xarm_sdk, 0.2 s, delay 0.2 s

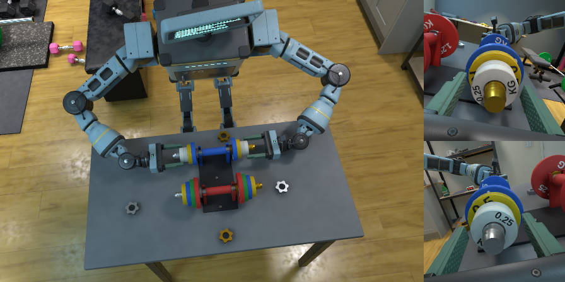R 462 -140 886, -1 100 0, 100 1 -1, 73. L 461 139 885, 1 -100 -1, -100 0 0, 73. Base. Camera 1122 -49 2151, -49 3 -87, 11 99 -2
right.set_servo_cartesian([462.3, -139.7, 885.6, -109.5, -89.4, 20.2])
right.set_gripper_position(565)
left.set_servo_cartesian([460.9, 138.5, 885.4, -163.4, -89.1, -106.3])
left.set_gripper_position(567)
base.move(0.0, 0.0, 0.0)

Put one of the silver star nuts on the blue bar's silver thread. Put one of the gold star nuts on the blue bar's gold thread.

right.set_servo_cartesian([474.7, -189.0, 883.5, -174.6, -81.1, 84.4])
left.set_servo_cartesian([440.7, 174.3, 906.4, -152.4, -78.9, -122.4])
left.set_gripper_position(513)
base.move(0.0, 0.2, 0.0)
